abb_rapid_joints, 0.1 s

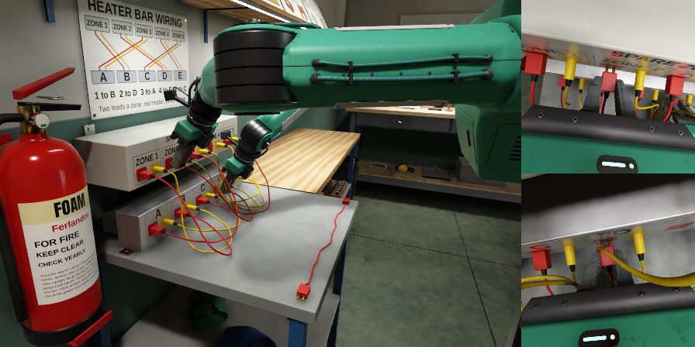R joints 90 16 -122 77 -118 49 -99, 750 -85 53, 50 -1 -86, -1 -100 1, 20. L joints 88 26 -96 82 62 -66 62, 771 118 188, 51 -1 -86, -1 -100 0, 20. Torso joints 678. Base. Camera 272 812 424, 35 -89 -30, -93 -38 3
T_ROB_R: MoveAbsJ [89.6,16.1,-121.8,76.9,-118.1,48.6,-98.9], vmax, fine, tool0;
T_ROB_R: g_MoveTo 19.8;
T_ROB_L: MoveAbsJ [87.5,26.5,-96.2,81.8,61.9,-66.0,62.3], vmax, fine, tool0;
T_ROB_L: g_MoveTo 19.8;
Set_torso [677.6];
Set_base [0.0,0.0,0.0];

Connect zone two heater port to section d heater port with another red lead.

T_ROB_R: MoveAbsJ [89.0,15.0,-121.5,73.2,-116.8,47.7,-101.5], vmax, fine, tool0;
T_ROB_R: g_MoveTo 0.0;
T_ROB_L: MoveAbsJ [87.6,24.9,-96.4,77.8,62.7,-64.6,60.3], vmax, fine, tool0;
T_ROB_L: g_MoveTo 0.0;
Set_torso [675.9];
Set_base [-0.4,0.0,0.0];
